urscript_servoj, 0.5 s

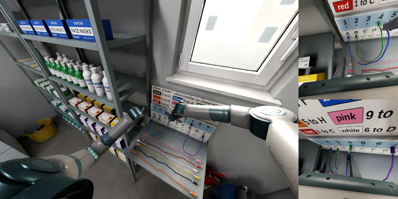R joints 84 9 -112 84 -125 51 -75, 718 77 1036, 46 22 -86, -12 -94 -31, 12. L joints 20 28 -23 117 18 -94 27, 624 265 1023, 53 2 -85, -6 -100 -6, 21. Torso joints 934. Base. Camera 137 34 1672, 73 29 -62, 37 -93 0
servoj([1.4731, 0.1533, -1.9517, 1.4715, -2.1755, 0.8926, -1.3071]) # right
rq_move(231) # right
servoj([0.3451, 0.4801, -0.4027, 2.0471, 0.3186, -1.6452, 0.4656]) # left
rq_move(212) # left
set_torso([0.934])
set_base([0.000, 0.000, 0.0000])

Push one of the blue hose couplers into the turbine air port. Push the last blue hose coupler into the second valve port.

servoj([1.4287, -0.1490, -1.9395, 1.0470, -1.9969, 0.9400, -1.5136]) # right
rq_move(255) # right
servoj([-0.0711, 0.4722, -0.2262, 2.2645, 0.2256, -1.5250, 0.7603]) # left
rq_move(206) # left
set_base([0.000, 0.000, -0.0001])
